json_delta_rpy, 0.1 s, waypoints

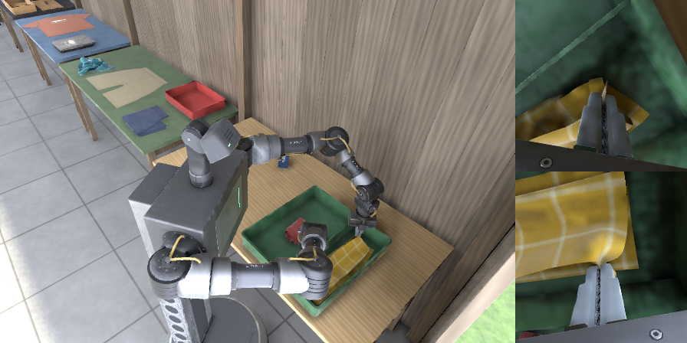R 397 122 67, 6 10 -99, -53 -84 -12, 2. L 577 389 68, 3 4 -100, 99 13 3, 2. Base. Camera 416 -640 1252, -22 72 -66, 95 30 1

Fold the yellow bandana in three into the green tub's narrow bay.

{"right": {"position": {"x": -10.5, "y": 7.9, "z": -24.1}, "rotation": {"roll": -3.0, "pitch": 1.5, "yaw": 0.0}, "grip": 0.00}, "left": {"position": {"x": -11.8, "y": 7.3, "z": -25.3}, "rotation": {"roll": 1.7, "pitch": -1.0, "yaw": 1.9}, "grip": 0.01}}
